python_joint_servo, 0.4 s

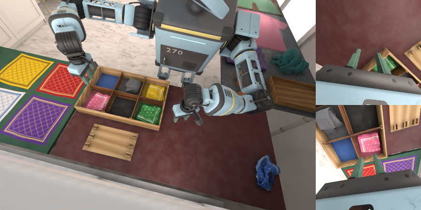R joints 145 81 -116 116 97 -93 -56, 398 -431 223, 1 1 -100, 100 -1 1, 29. L joints 96 23 -75 104 77 -101 -73, 450 61 148, 1 -1 -100, 48 -88 1, 45. Torso joints 444. Base. Camera 788 -37 793, -51 -4 -86, -22 97 9
right.servo_j([2.527, 1.419, -2.029, 2.017, 1.696, -1.616, -0.976])
right.gripper.move(0.029)
left.servo_j([1.683, 0.394, -1.313, 1.822, 1.351, -1.764, -1.266])
left.gripper.move(0.045)
torso.move(0.444)
base.move(0.000, 0.000, 0.000)

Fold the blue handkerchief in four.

right.servo_j([2.526, 1.418, -2.030, 2.018, 1.696, -1.616, -0.975])
left.servo_j([1.678, 0.630, -1.277, 1.901, 1.394, -1.761, -1.245])
left.gripper.move(0.042)
